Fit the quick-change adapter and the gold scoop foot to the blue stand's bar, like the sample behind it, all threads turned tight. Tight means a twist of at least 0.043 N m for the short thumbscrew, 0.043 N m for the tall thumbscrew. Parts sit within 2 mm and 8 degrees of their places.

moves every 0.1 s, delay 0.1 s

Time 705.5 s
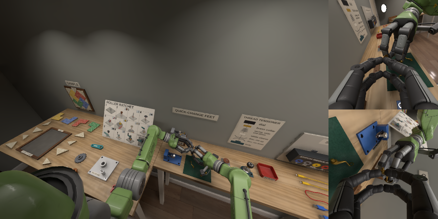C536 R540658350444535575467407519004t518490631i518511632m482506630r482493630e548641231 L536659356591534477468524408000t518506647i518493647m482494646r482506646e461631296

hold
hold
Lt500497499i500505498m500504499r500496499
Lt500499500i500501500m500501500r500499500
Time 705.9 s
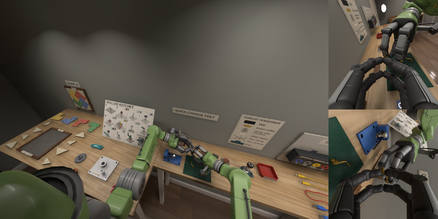C536 R540658350444535575467407519004t518490631i518511632m482506630r482493630e548641231 L536659356591534477468524408000t518506647i518493647m482494646r482506646e461631296

Lt500501500i500499500m500499500r500501500
Lt500502500i500498500m500498500r500502500
Lt500503499i500498499m500498499r500502499
Lt500503500m500498500r500502500
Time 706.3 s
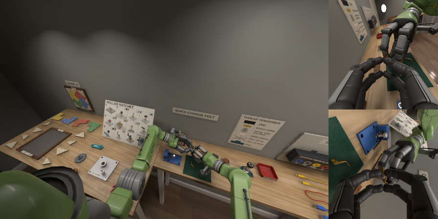C536 R540658350444535575467407519004t518490631i518510631m482506630r482493630e548641231 L536658356591534477468524408000t518507647i518492647m482492647r482507647e461631296

Lr500502500
hold
L497498500t500501500m500499500
L493497501
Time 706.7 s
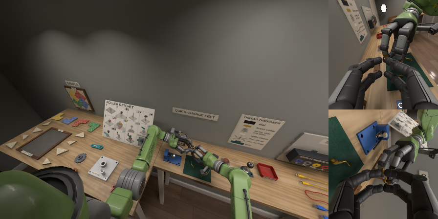C536 R540658350444535575467407519004t518490631i518510631m482506630r482493630e548641231 L536658356591534477468524408003t518509647i518490646m482491646r482510646e461631296

L488495502
L484494503
L478491505503501501500
L471489506508504502500
